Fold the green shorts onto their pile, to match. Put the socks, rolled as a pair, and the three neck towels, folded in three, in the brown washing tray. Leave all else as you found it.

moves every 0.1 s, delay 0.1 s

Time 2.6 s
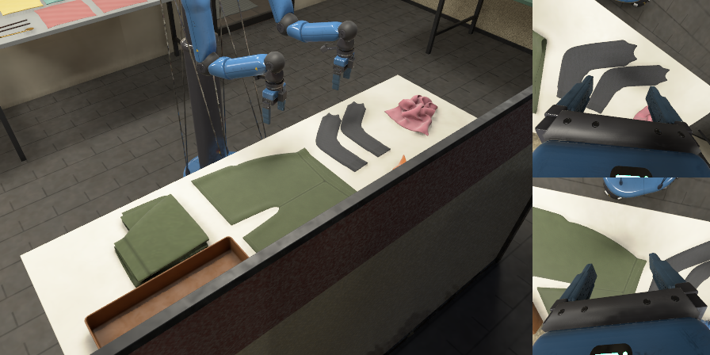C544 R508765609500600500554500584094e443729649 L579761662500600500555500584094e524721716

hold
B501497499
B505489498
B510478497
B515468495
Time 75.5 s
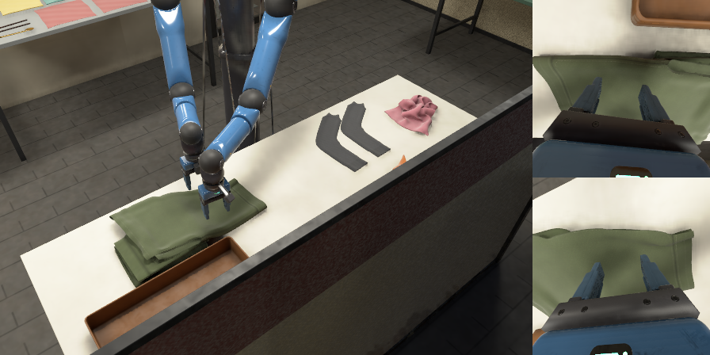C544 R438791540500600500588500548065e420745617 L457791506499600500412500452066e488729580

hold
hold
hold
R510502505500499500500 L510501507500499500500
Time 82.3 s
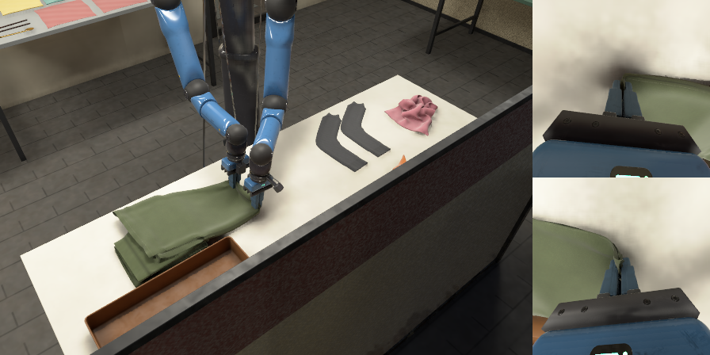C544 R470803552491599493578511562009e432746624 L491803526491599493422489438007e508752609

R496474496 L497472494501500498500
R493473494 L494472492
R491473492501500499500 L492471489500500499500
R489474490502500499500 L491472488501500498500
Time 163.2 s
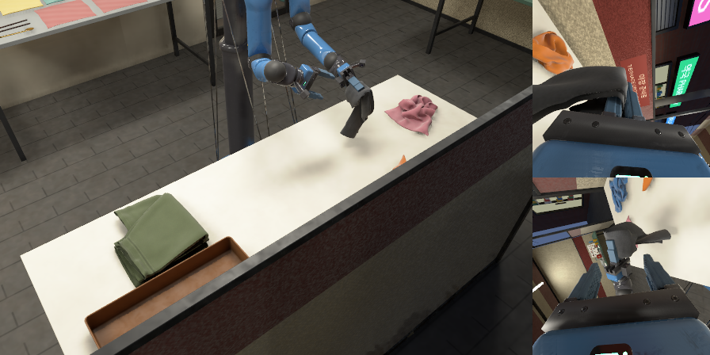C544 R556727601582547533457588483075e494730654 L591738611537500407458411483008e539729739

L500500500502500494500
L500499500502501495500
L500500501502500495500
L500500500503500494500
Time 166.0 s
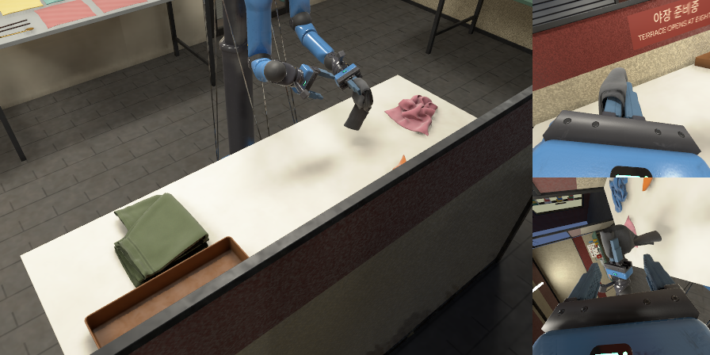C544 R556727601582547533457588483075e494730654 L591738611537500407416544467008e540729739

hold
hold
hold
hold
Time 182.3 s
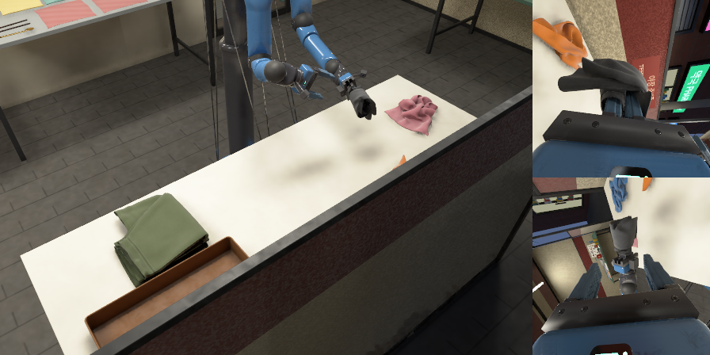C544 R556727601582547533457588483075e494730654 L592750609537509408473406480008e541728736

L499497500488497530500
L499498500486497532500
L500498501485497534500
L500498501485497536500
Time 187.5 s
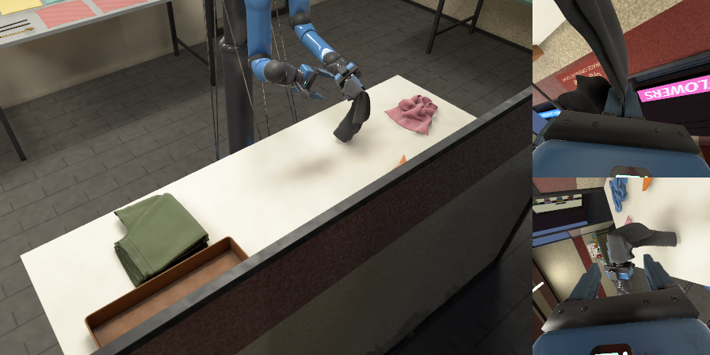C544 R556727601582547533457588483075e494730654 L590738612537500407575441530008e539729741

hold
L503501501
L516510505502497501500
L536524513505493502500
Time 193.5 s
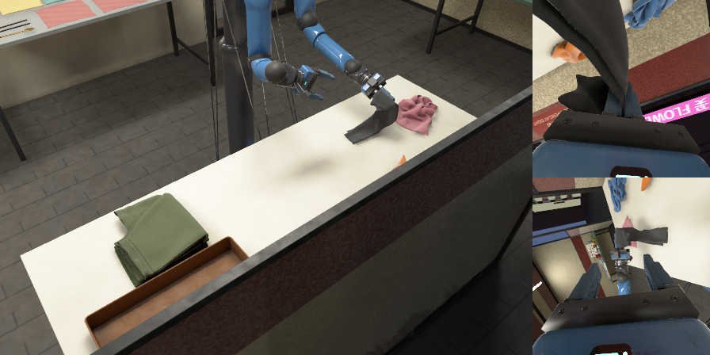C544 R556729601581548533456588481075e494730654 L629765633560521423571443540008e547727738

R507521506498498503480
R509524507498498503500
R510527508498498504475
R511528510498498504500
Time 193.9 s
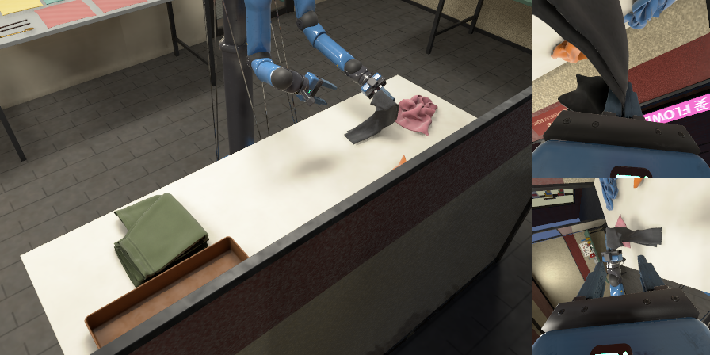C544 R560739604578552535453585478050e493730657 L629765633560521423571443540008e547727738

R512530510498497504490
R514531511497497505500
R515532512497497505488
R515533513497497505500
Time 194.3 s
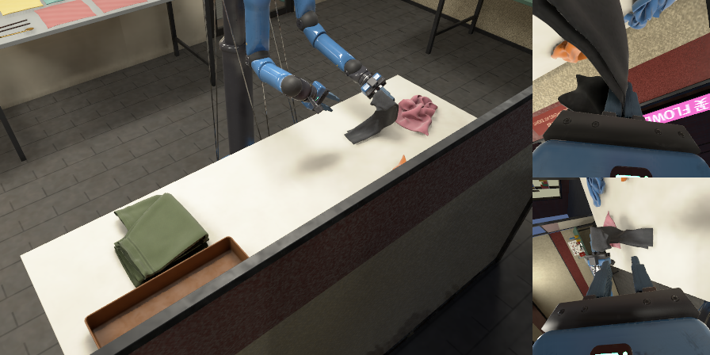C544 R566753609573559536448581473029e492730660 L629765633560521423571443540008e547727738

R516534513497497505489
R517534514497497505500
R518534515497497506487
R518533515497497506500
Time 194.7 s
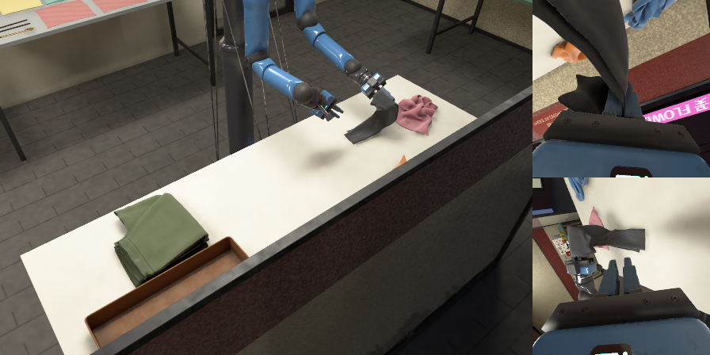C544 R574768615566565537444576467006e491730660 L629765633560521423571443540008e547727738

R518532515497497505500
R520531516497498504500
R521530517498499504500
R522528517498500504500
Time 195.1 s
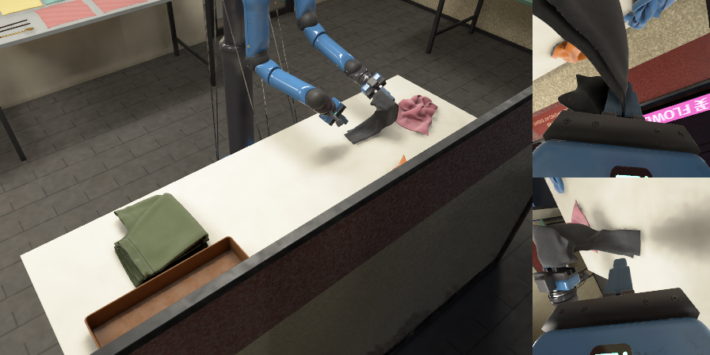C544 R582782622559572537439570461000e492730657 L629765633560521423571443540008e547727738

R523525518498501503500
R522523517497501503500
R519523515497500503500
R516522512498500503500
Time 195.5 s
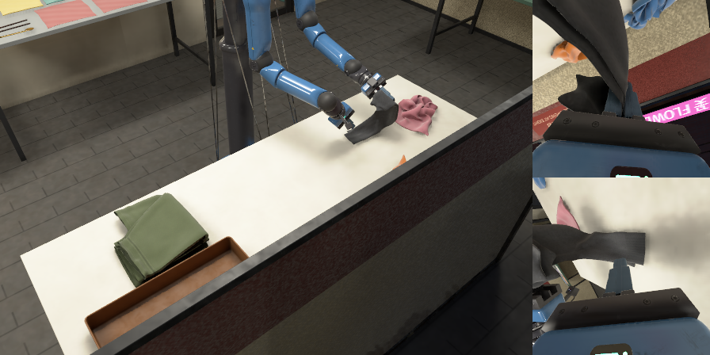C544 R592794630555576534436564459000e495730654 L629765633560521423571443540008e547727738

R514522510499501503500
R510521508
R507520505499500500500
R505518503
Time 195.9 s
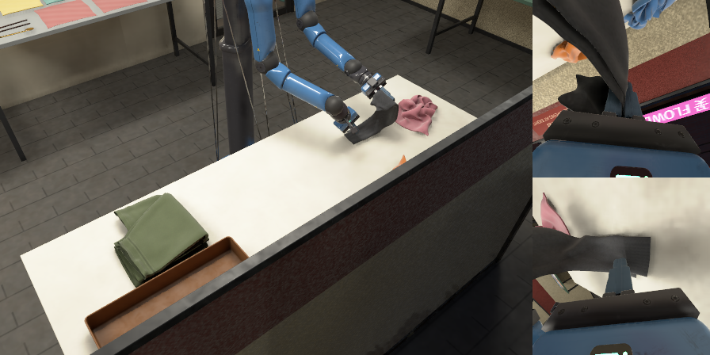C544 R597804634552579533433562458000e501730651 L629765633560521423571443540008e547727738

R504516503500500500500
R502510502
hold
hold
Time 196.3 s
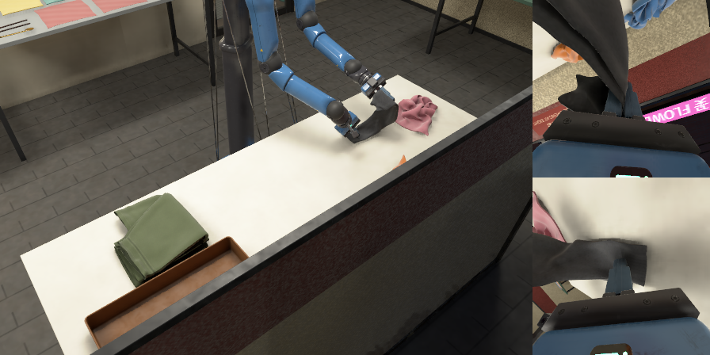C544 R599809635552579533434562458000e504730650 L629765633560521423571443540008e547727738

hold
L500500500500500500509
hold
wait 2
L500499500500500500509
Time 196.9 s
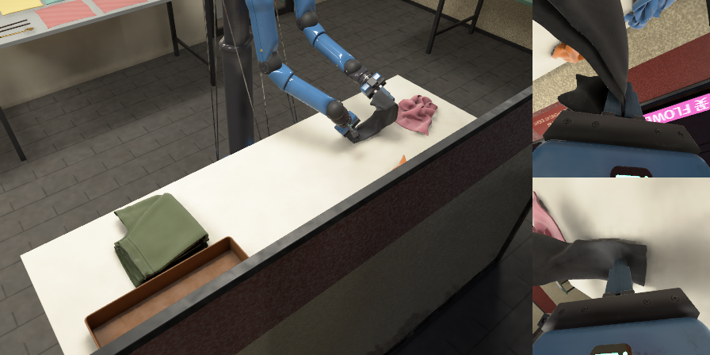C544 R599809635552579533434562458000e504730650 L628765633560521423571442540009e547727738

hold
L500500500500500500509
hold
L501500500500500500509
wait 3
L500498500
L502490501498500499500
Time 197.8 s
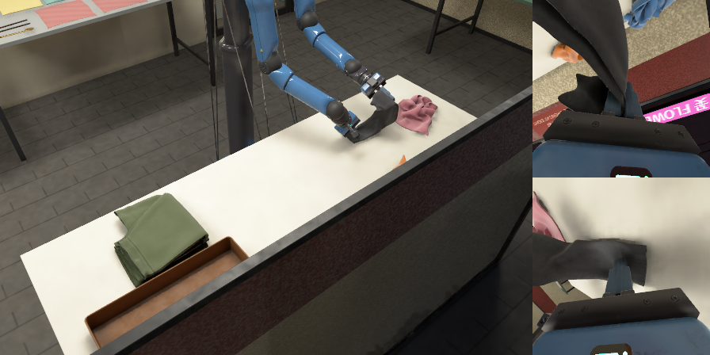C544 R599809635552579533434562458000e504730650 L629765633560521423571442540009e547728738

L504476502495499497500
L506465504494499495500
L505470504495499495500
L503483503497499497509
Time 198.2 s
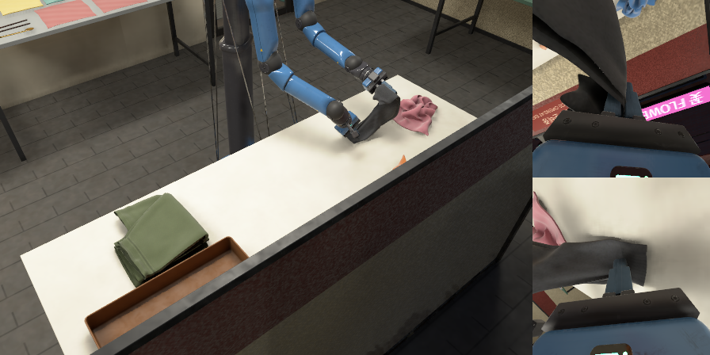C544 R599809635552579533434562458000e504730650 L630756634562514423568442544009e546728740

L502493501499500499509
L501498499500500500509
L501499499500500500509
L501499500500500500509
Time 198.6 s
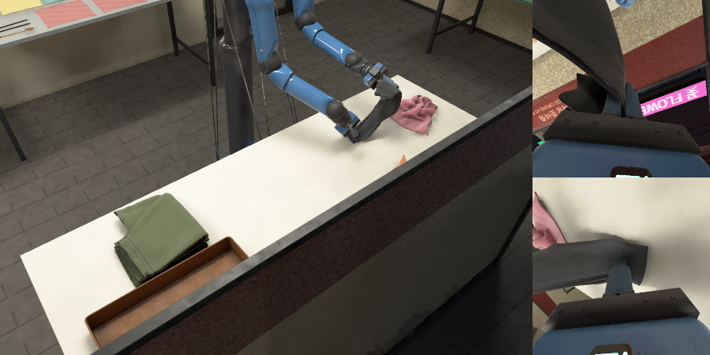C544 R599809635553578533434562458000e504730650 L631752634562511423567441546010e545728741

L500499500500500500509
hold
L500499499500500500509
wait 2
L501500500
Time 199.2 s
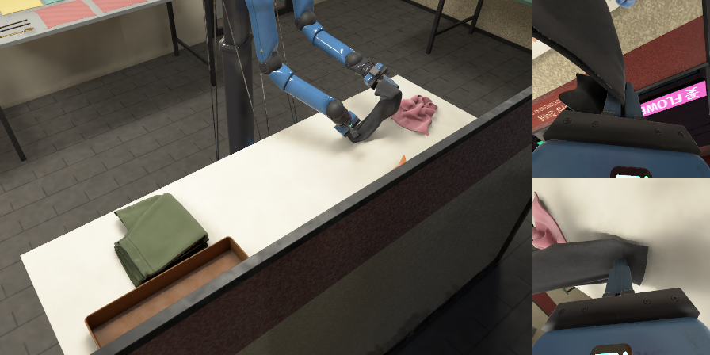C544 R599809635553578533434562458000e504730650 L631752634562511423567442546010e545728741

hold
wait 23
L500499500
L501494501499500499500
L504482506497499497500
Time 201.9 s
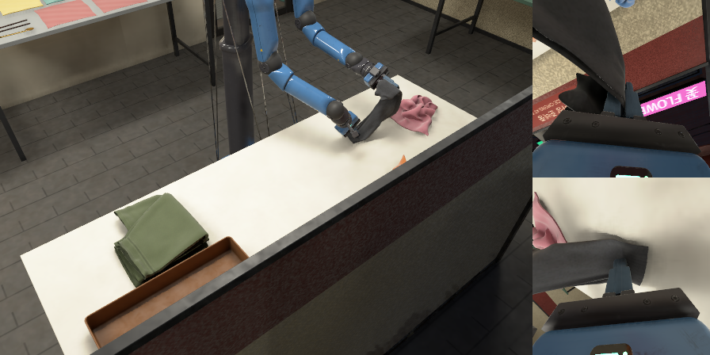C544 R599809635553578533434562458000e504730650 L631752634563511423567442546010e545728741

L507470511495498495509
L507470511495498496509
L504485507497499498500
L502494503
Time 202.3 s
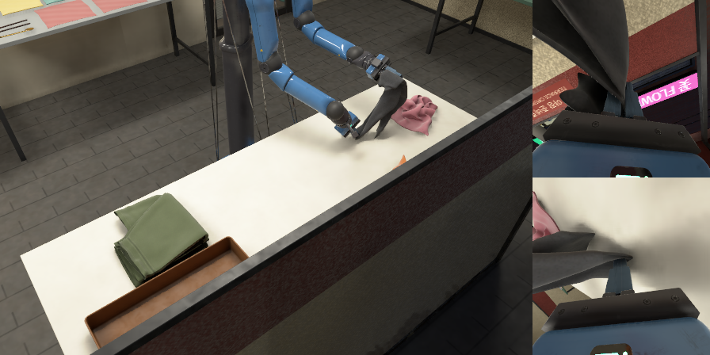C544 R599810635552579533434562458000e504730650 L633741638565502424563441552010e544729743

hold
hold
hold
hold
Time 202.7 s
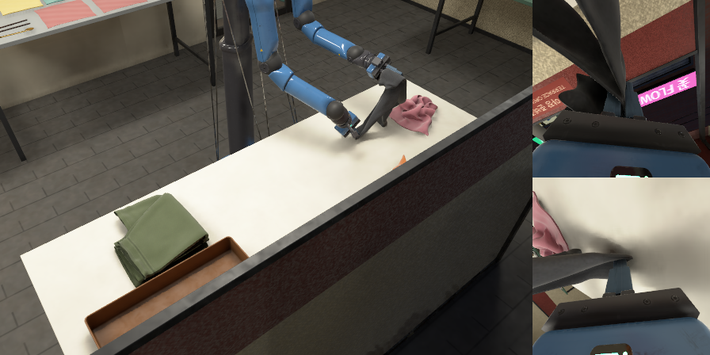C544 R599810635552579533434562458000e504730650 L633740638565501424562441552010e544729743

hold
hold
hold
hold
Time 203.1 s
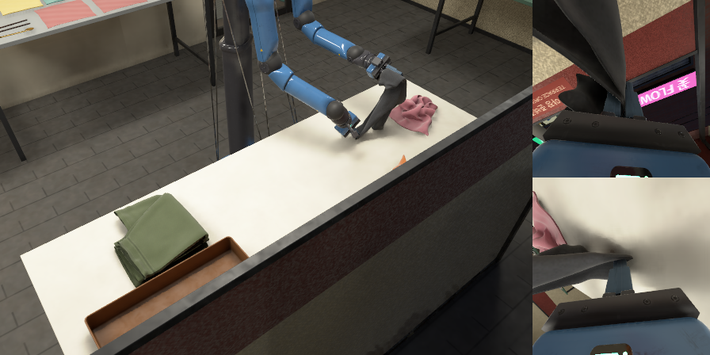C544 R599810635552579533434562458000e504730650 L633740639565501424562441552010e544729743

hold
hold
hold
hold
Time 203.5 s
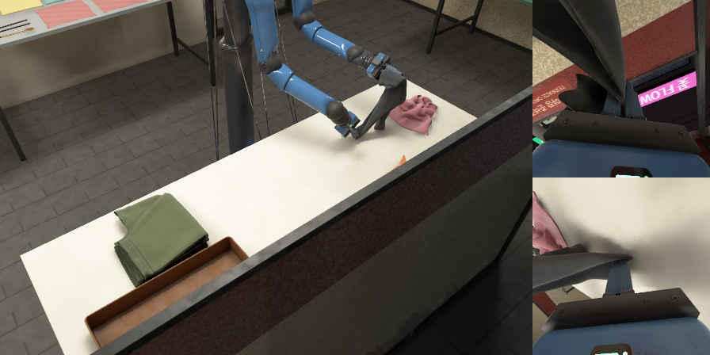C544 R599810635552579533434562458000e504730650 L633740638565501424562441552010e544729743

hold
hold
hold
hold
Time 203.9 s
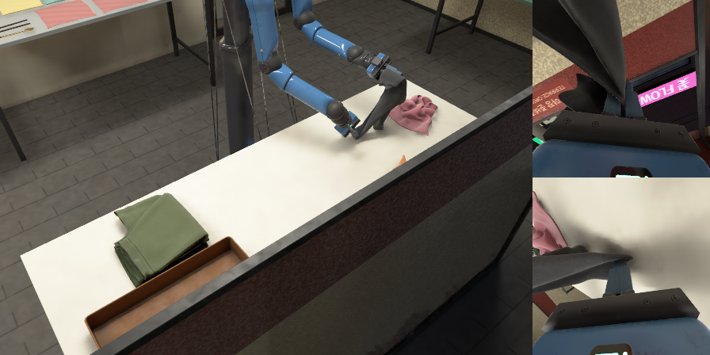C544 R599810635552579533434562458000e504730650 L633740639565501424562441552010e544729743

hold
hold
hold
hold
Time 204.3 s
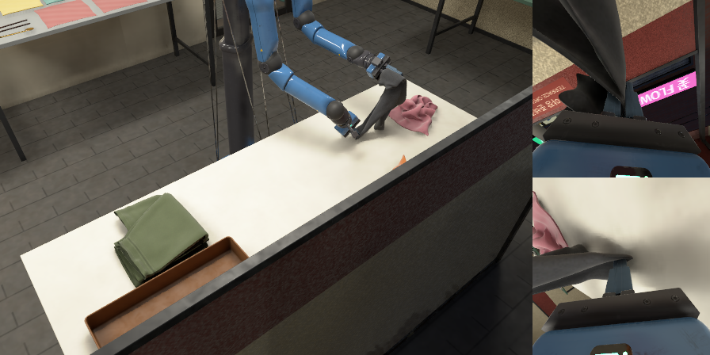C544 R599810635552579533434562458000e504730650 L633740639565501424562441552010e544729743

hold
hold
hold
hold
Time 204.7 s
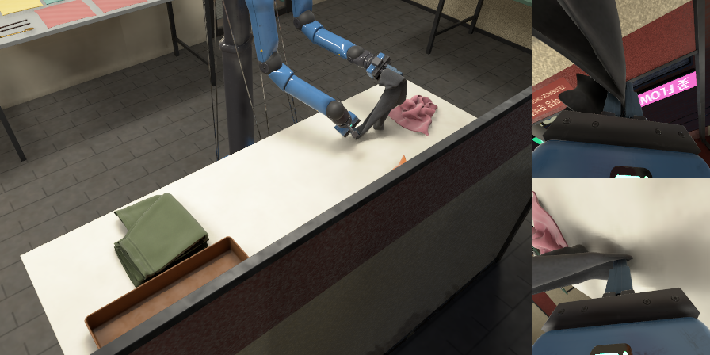C544 R599810635552579533434562458000e504730650 L633740639565501424562441552010e544729743

hold
hold
hold
hold
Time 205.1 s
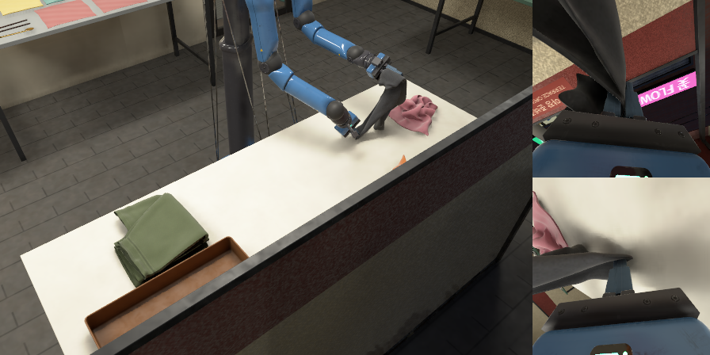C544 R599810635552579533434562458000e504730650 L633740639565501424562441552010e544729743

hold
hold
R493493498
R487485496501501500514
R483479493503503500500
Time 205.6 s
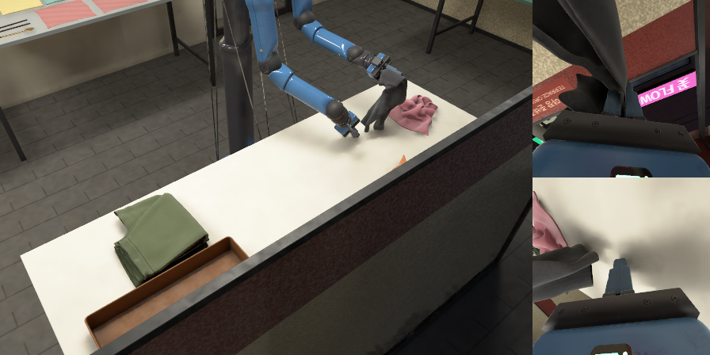C544 R598809635552579533434562458000e503730650 L634740638565501424562441552010e544729743

R479476492505505500540
R475474492508508501540
R473473491511510501540
R473475491511510501540
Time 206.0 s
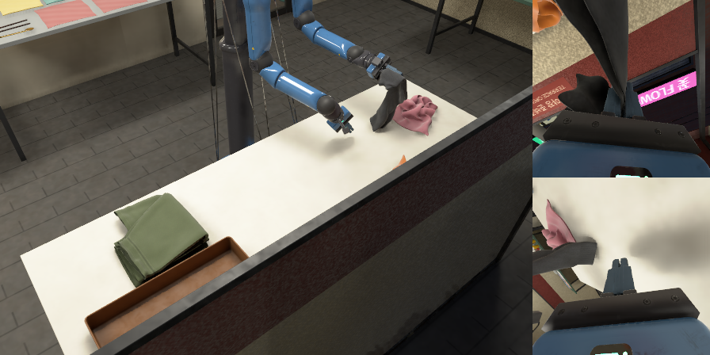C544 R588798631555576534430564468009e494730655 L633740638565501424562441552010e544729743

R474478492510510501540
R478483493509509501540
R482487494507507501533
R490493497504503501500 L500500500
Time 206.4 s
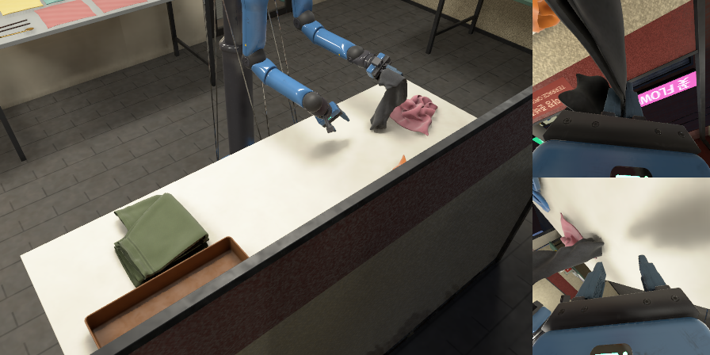C544 R577789628559572537426567489066e488730661 L633740638565501424562441552010e544729743

R497498499
hold
hold
hold
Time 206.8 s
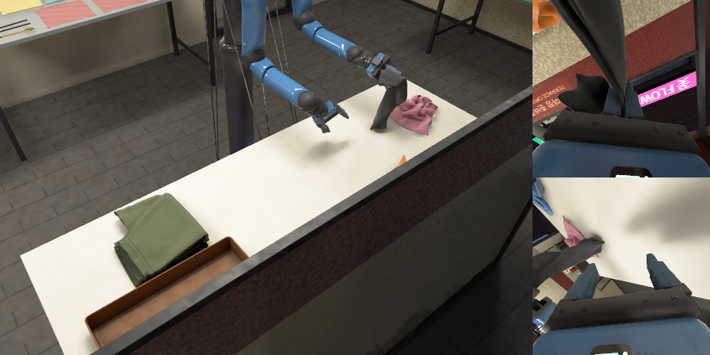C544 R575787627560571538425566493085e487730663 L633740638565501424562441552010e544729743

R500499501500501500500
R502500501500502500500
R506500503501503499500
R510500504502505499500
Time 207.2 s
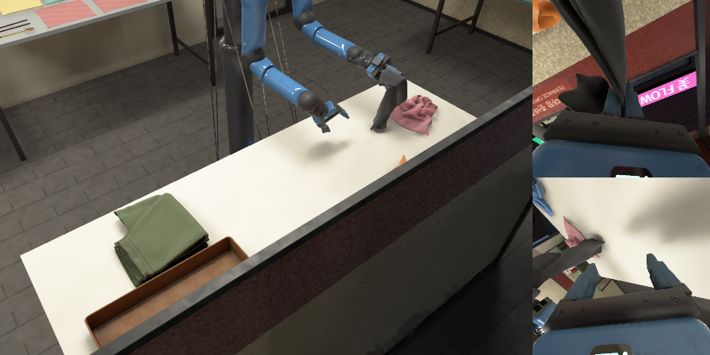C544 R575787627560571537425566494085e487730663 L633740638565501424562441552010e544729743

R514501506502507499500
R517501508503509498500
R519500510504510497500
R520498512505512496500
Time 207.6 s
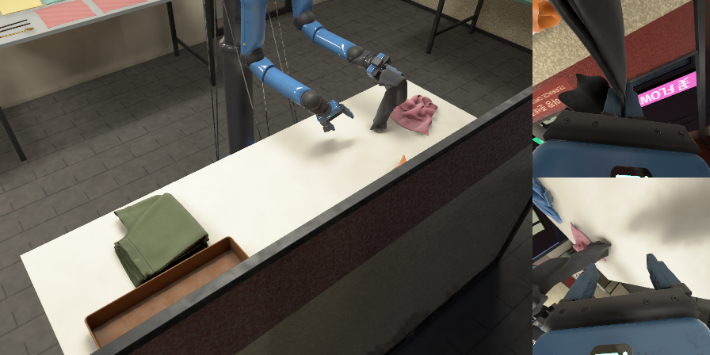C544 R581787629565568533427568504085e486730663 L633740638565501424562441552010e544729743

R521497514506514496500
R522497515507515495500
R521496516509516494500
R520495517511517494500
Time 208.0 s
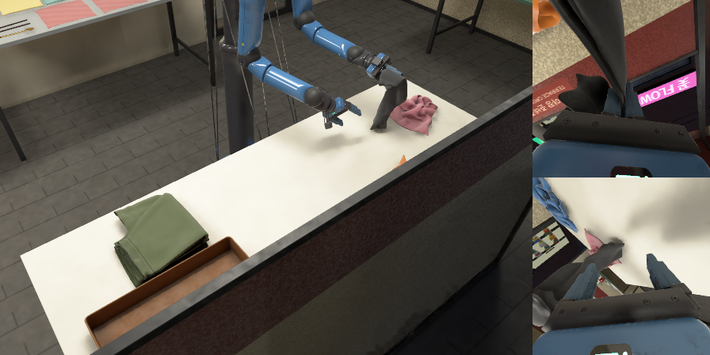C544 R591787635575562525434571525085e482729663 L633740638565501424562441552010e544729743

R518494518513517493500
R515493518514517492500
R511492518515518492500
R508491518516518492500
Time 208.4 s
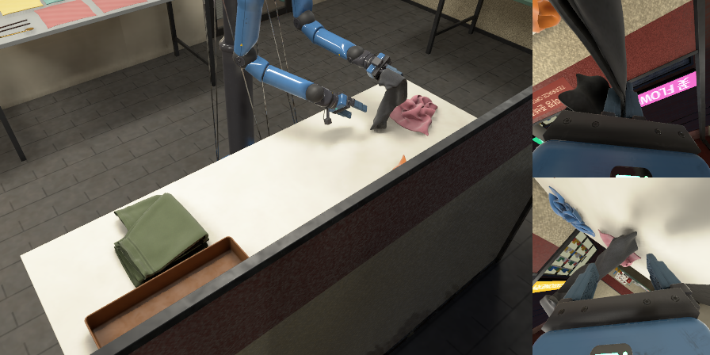C544 R599784643585550514451569553085e478729661 L633740638565501424562441552010e544729743

R504491516517517491500
R500491515518516491500
R497491513518515491500
R495490511518515490500
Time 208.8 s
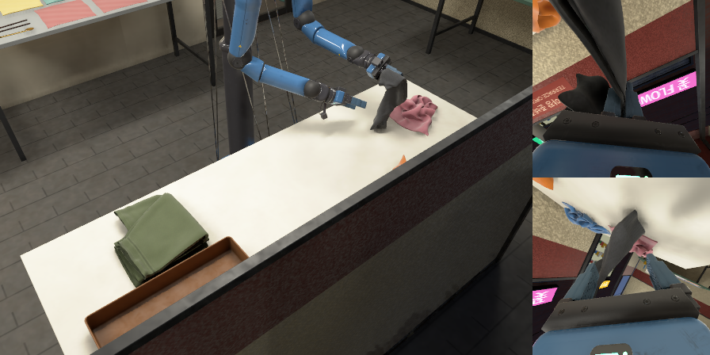C544 R601781650593536502477556579085e473728658 L633740638565501424562441552010e544729743

R492491509517514490500
R489492508517512491500
R488492506516511491500
R488492503514510491500
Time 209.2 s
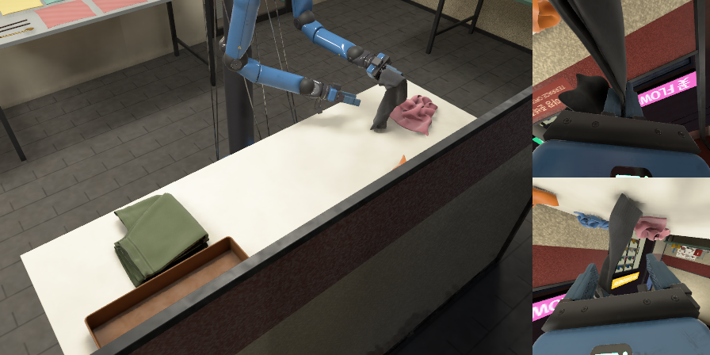C544 R597777654597524489502534594085e470727653 L633740638565501424562441552010e544729743

R487493502513509491500
R487494501512508492500
R489495500510506493500
R490496500508505494500
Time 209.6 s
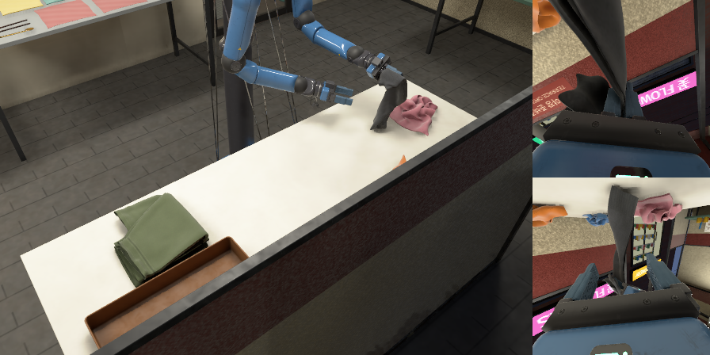C544 R592774655597515479519513597085e468726648 L633740638565501424562441552010e544729743

R491497500506504495500
R494498499505503496500
R496498499503502497500
R498499500501501499500
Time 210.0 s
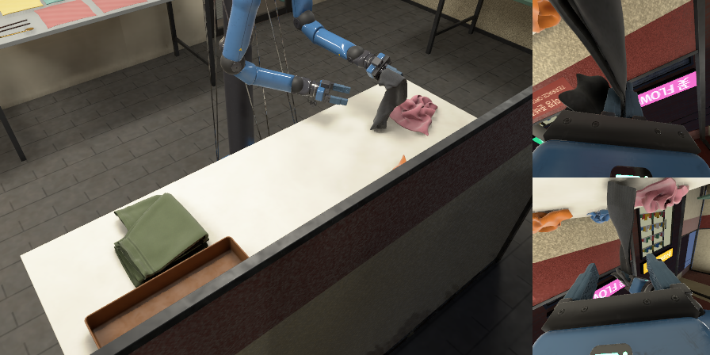C544 R588773655596509474526501597085e468726645 L633740638565501424562441552010e544729743

hold
hold
hold
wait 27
R507500498500500500497
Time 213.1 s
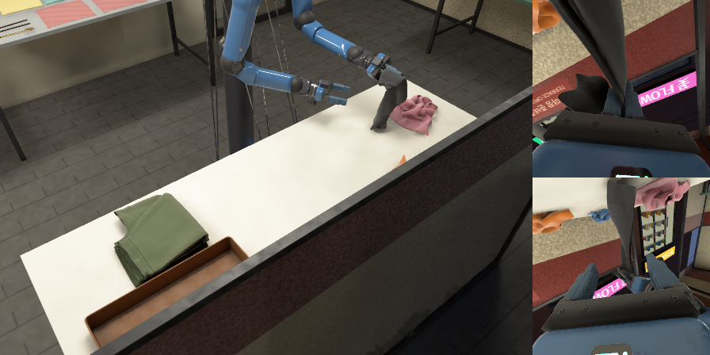C544 R587773655596509474526500596085e468726645 L633740638565501424562441552010e544729743

R514500496
R519500495
R522500495500500499500
R525501494500500499494
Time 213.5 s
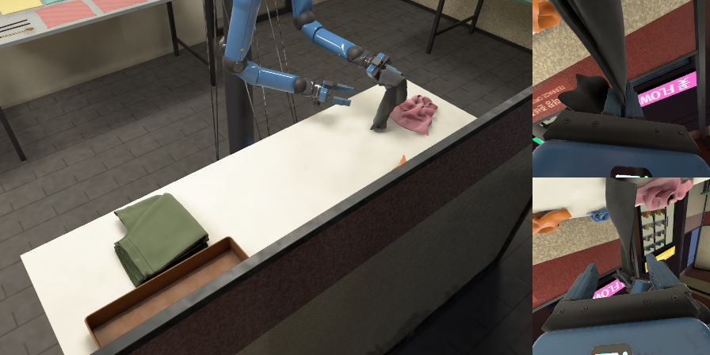C544 R593773653596509474526500596082e471727648 L633740638565501424562441552010e544729743

R528501493499501500490
R531500493
R532500493500500499496
R532501492
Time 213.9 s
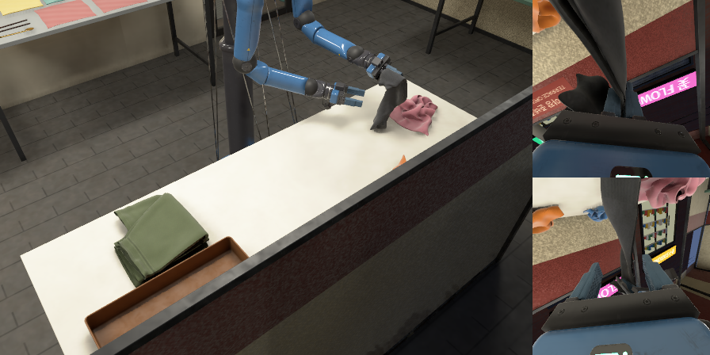C544 R605773650596507473527500596072e481729653 L633740638565501424562441552010e544729743

R532501492500500500497
R530501492
R528501493500500500497
R526500493
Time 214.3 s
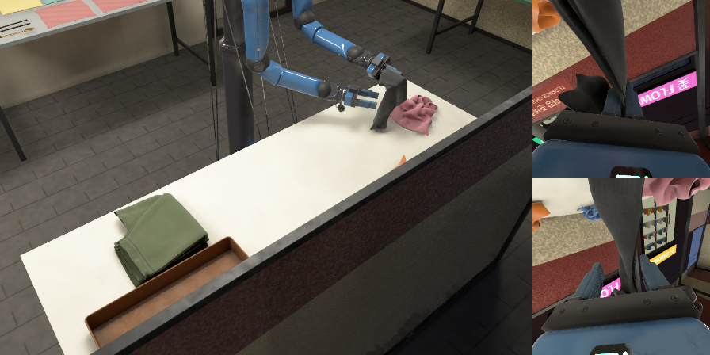C544 R619774647596506473527500596065e494730655 L633740638565501424562441552010e544729743

R524500494500501499500
R520501495
R515500497
R508500498
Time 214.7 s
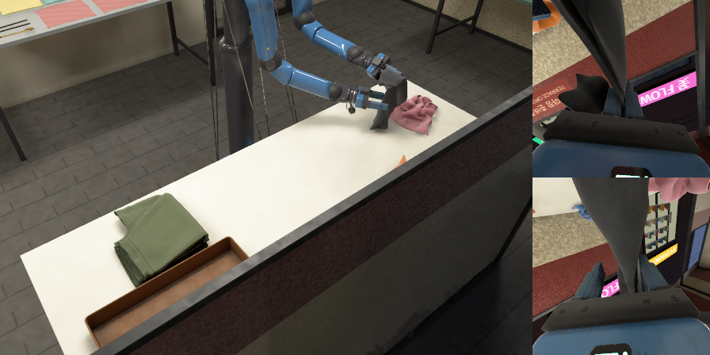C544 R630774644596505472528500596062e505730656 L633740638565501424562441552010e544729743

R502500499500500500497
hold
hold
hold
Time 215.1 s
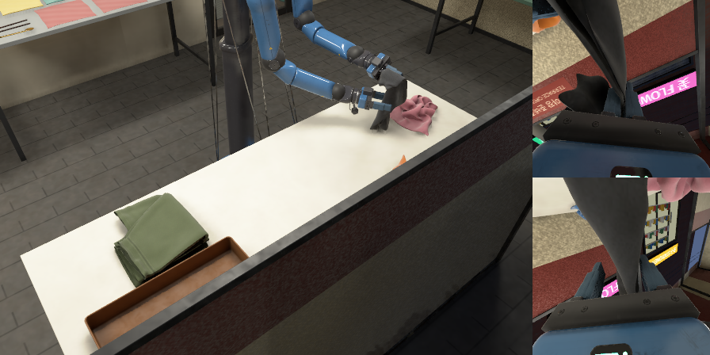C544 R632774644596505472528500596062e507729656 L633740638565501424562441552010e544729743

hold
hold
hold
R500500501500500500481
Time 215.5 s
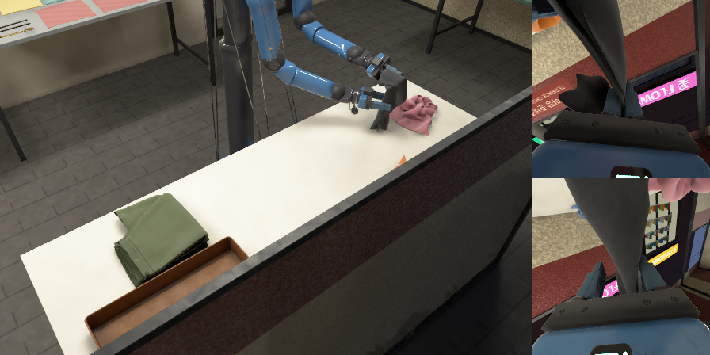C544 R632774644596505472528500596059e507729656 L633740638565501424562441552010e544729743

hold
R500499500
hold
hold
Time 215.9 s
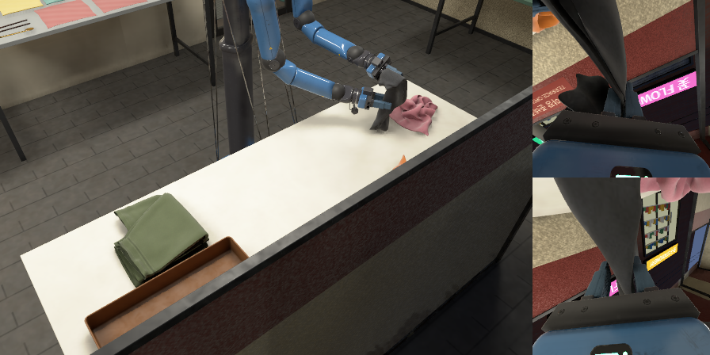C544 R632774644596505472528500596040e508729656 L633740638565501424562441552010e544729743

R500500500500500500485
hold
hold
R500500500500500500490
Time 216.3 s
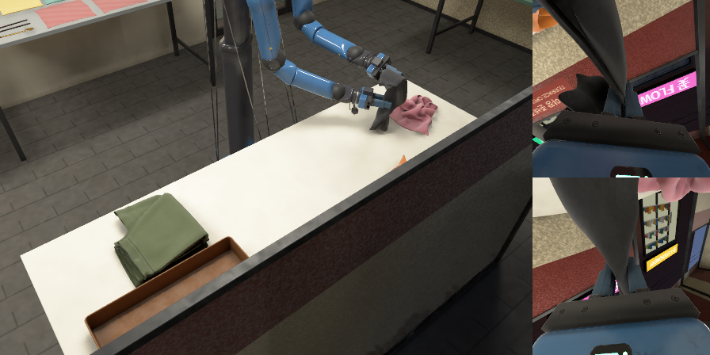C544 R632774644596505472528500596025e508729656 L633740638565501424562441552010e544729743

R500500500500500500490
R499499500500500500497
hold
R500500500
